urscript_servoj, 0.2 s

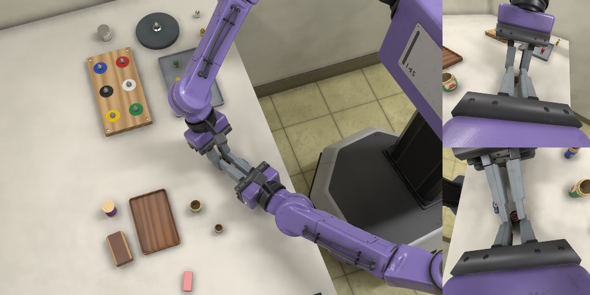R joints 112 26 44 75 -8 -70 109, 570 -119 19, -14 43 -89, 95 30 0, 20. L joints 83 28 71 89 41 -14 47, 563 -97 41, 30 -92 -24, -95 -31 0, 14. Torso joints 628. Camera 774 353 1155, -17 -40 -90, -90 44 -2
servoj([1.9481, 0.4491, 0.7613, 1.3013, -0.1470, -1.2141, 1.9071]) # right
rq_move(200) # right
servoj([1.4573, 0.4846, 1.2308, 1.5514, 0.7223, -0.2412, 0.8189]) # left
rq_move(216) # left
set_torso([0.628])

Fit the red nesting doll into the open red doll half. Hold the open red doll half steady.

rq_move(170) # right
servoj([1.4994, 0.5117, 1.2201, 1.5946, 0.7256, -0.2295, 0.8359]) # left
rq_move(208) # left
